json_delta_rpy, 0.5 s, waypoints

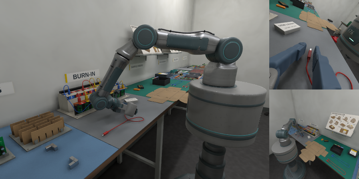R 463 181 829, -23 -89 -39, -97 21 9, 25. Base. Camera -16 880 1177, 53 -80 -27, -83 -55 0

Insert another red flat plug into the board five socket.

{"arm": {"position": {"x": -0.6, "y": 0.2, "z": -13.1}, "rotation": {"roll": 0.0, "pitch": 0.0, "yaw": 0.2}}, "base": {"forward": 0.6, "left": 0.5, "turn_left": 0.0}}
